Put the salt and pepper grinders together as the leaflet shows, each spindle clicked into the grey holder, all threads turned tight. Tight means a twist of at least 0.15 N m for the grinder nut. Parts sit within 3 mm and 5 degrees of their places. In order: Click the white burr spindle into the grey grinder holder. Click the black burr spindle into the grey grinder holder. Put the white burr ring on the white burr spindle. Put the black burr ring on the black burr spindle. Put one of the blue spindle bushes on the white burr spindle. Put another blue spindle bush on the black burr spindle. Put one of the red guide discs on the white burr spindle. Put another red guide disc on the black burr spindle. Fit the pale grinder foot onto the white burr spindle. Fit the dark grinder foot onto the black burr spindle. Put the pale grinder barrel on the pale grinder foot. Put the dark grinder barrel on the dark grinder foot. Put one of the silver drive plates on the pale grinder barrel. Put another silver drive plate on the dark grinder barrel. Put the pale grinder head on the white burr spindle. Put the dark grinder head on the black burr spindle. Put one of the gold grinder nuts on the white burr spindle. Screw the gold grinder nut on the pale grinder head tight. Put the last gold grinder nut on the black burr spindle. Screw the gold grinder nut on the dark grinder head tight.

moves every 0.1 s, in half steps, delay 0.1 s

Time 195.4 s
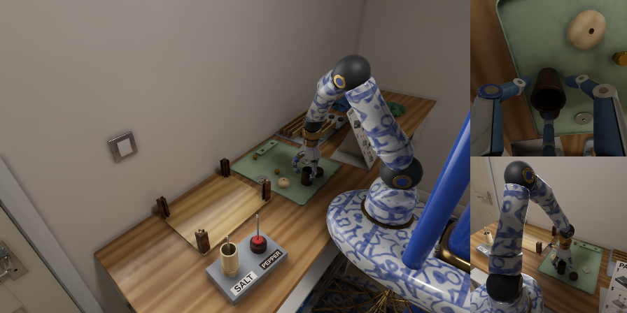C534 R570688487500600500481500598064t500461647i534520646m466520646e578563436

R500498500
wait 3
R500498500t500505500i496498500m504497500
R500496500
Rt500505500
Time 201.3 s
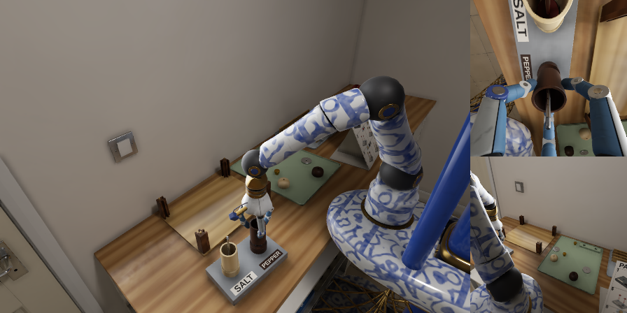C534 R510670396501600500481500598046t500470646i527516646m473516646e577563392

hold
hold
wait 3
R499502498
R500504497
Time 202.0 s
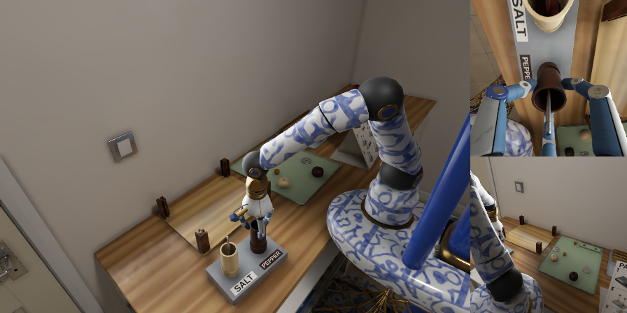C534 R510670396501600500481500598046t500470646i527516646m473516646e577563391

R500506497i484492494m516490494
R500506500
R500506500
R500506500
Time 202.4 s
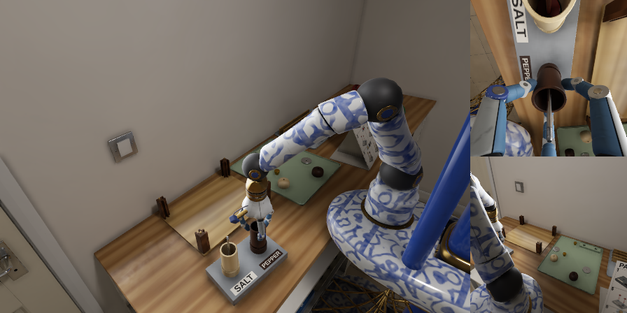C534 R510672396501600500481500598046t500470646i527516646m473516646e576564391

R500506500
hold
R501500502
hold
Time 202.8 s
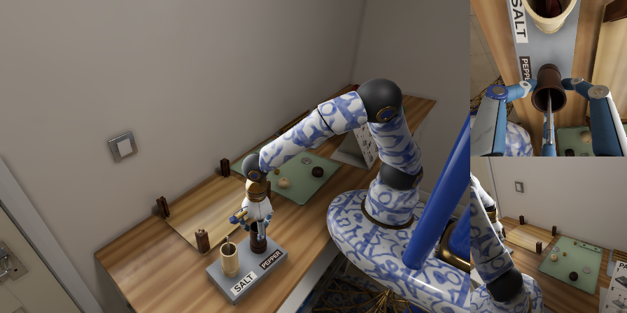C534 R510672396501600500481500598046t500470646i527516646m473516646e576564391

hold
R500500500
hold
hold
